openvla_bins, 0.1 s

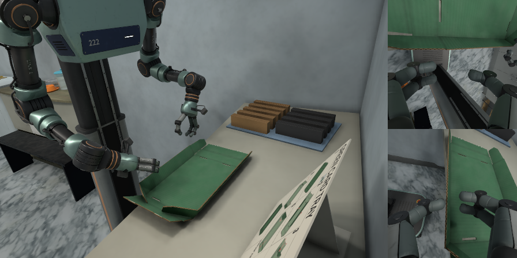R -144 140 864, 67 27 69, 74 -17 -66, 21, tips 0 -20 129, 12 18 130, -12 19 131. L -41 29 1036, -20 98 1, -53 -10 -84, 49, tips 0 34 131, 12 -33 132, -12 -33 132. Base. Camera 547, -9 -90 -43

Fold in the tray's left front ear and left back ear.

131 135 136 126 133 126 36 128 130 127 128 126 128 128 126 127 128 128 128 128 128 128 100 128 128 128 128 128 128 128 128 128 128 128 128
